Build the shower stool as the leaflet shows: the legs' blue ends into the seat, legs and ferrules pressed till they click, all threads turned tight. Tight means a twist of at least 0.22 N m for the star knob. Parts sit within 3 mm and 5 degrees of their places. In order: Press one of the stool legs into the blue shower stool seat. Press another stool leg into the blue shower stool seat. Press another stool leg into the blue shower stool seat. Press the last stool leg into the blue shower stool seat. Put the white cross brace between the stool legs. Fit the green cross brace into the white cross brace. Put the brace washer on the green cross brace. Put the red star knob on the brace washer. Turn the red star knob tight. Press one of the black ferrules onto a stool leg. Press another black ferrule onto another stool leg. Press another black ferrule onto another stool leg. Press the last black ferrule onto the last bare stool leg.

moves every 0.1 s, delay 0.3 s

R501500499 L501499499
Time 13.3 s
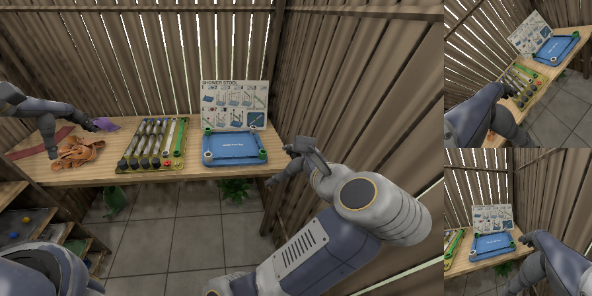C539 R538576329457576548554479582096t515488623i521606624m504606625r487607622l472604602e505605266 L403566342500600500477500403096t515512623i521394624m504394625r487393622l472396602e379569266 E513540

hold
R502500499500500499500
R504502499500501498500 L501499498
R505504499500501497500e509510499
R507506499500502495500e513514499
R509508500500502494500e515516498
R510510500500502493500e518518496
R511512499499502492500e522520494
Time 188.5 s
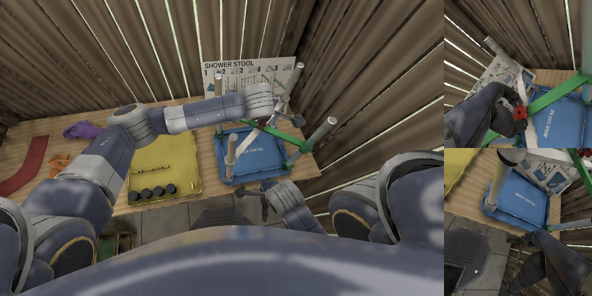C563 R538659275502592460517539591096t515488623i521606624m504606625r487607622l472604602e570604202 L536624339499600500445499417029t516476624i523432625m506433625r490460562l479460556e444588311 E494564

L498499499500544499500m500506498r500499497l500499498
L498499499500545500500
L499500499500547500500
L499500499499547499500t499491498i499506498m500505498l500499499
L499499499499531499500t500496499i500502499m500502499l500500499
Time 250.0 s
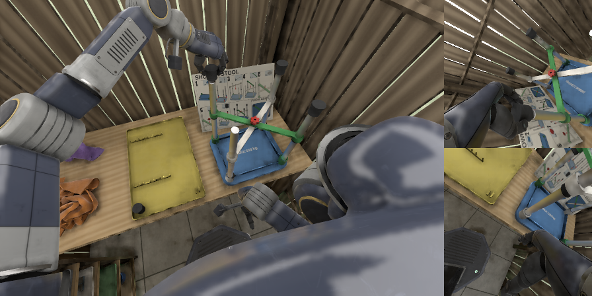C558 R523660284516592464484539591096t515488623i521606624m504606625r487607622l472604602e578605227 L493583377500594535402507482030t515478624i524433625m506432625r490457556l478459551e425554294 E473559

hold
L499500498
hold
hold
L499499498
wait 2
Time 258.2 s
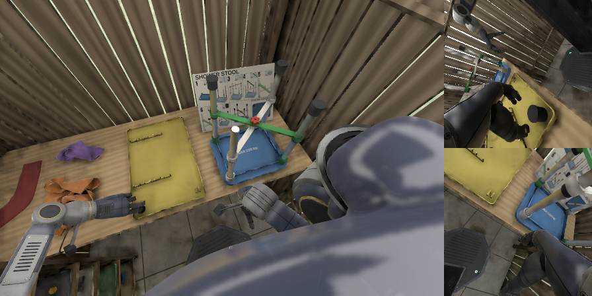C558 R523660285516592464484539591096t515488623i521606624m504606625r487607622l472604602e578606228 L413670292508591540401511496052t515487624i524420625m507420626r490459566l478460559e397607202 E473559

L501520500500501500500
L501524500e503505507
L501521500
L501516500
L501511499
L500506499
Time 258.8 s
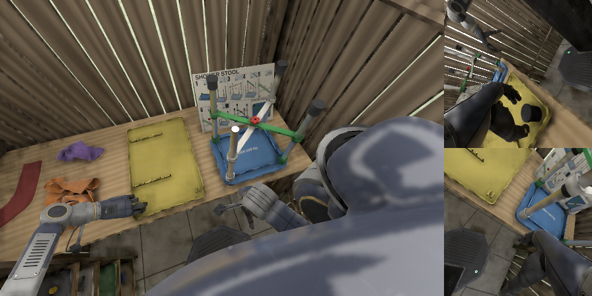C558 R523660285516592464484539591096t515488623i521606624m504606625r487607622l472604602e578606228 L413678292508591540401511496052t515487624i524420625m507420626r490459566l478460559e398609204 E473559

hold
hold
Lt500496500i500504500m500505500
Lt500495500i500505500m500506500
Li500505500m500506500
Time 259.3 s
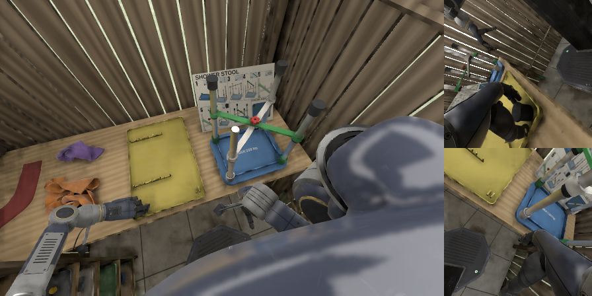C558 R523660285516592464484539591096t515488623i521606624m504606625r487607622l472604602e578606228 L413683292508591540401511496052t515486624i524420625m507420626r490459566l478460559e400610206 E473559

Lt500496500i500505500m500506500
Lt500496500i500505500m500506500
Lt500496500i500505500m500506500
Lt500496500i500505500m500506500
Lt500501500i500505500m500501499
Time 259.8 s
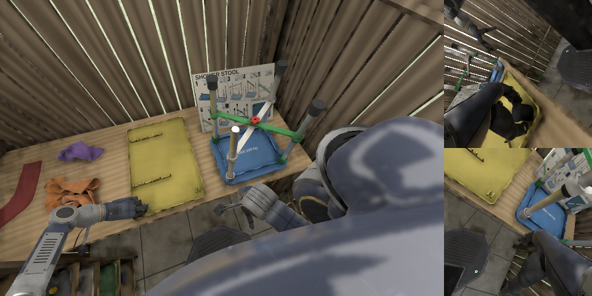C558 R523660285516592464484539591096t515488623i521606624m504606625r487607622l472604602e578606228 L413683292508591540401511496039t515481624i524426625m507428626r490459566l478460559e400610206 E473559

Li500505500
Lt500496500i500501500m500503499
Lt501489498i500502499m499506499r500500499l501500499
Lt501486498i499502499m499507499r500500497l501500497
Lt501488498i499504499
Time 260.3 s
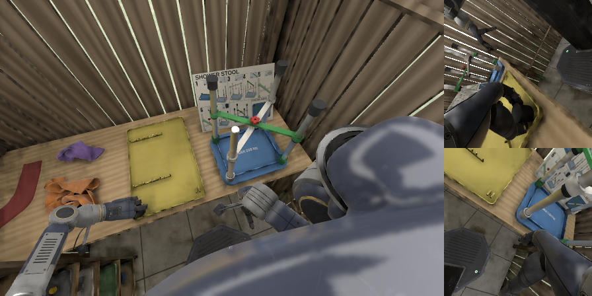C558 R523660285516592464484539591096t515488623i521606624m504606625r487607622l472604602e578606228 L413683292508591540401511496034t515481624i524433626m507432625r490459566l478460559e400610206 E473559

Li499505499m500507498r500500497
Lt501489498i500506499r500500497l501500498
Lt501488498l501500498
Lr500500497l500500498
L501497499m500507497l500500498
L501485500t501487497r500499497l500500498
